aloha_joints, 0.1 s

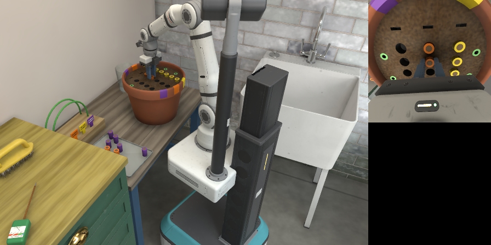R joints 8 15 110 0 54 -10, 520 -67 229, 1 0 -100, 3 -100 0, 22. Torso joints 387. Base. Camera -576 920 1046, 52 -60 -61, -75 -67 1
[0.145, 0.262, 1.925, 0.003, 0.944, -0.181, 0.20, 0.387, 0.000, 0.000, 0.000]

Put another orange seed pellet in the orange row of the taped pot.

[0.144, 0.259, 1.925, -0.005, 0.952, -0.176, 0.29, 0.387, 0.000, 0.000, 0.000]
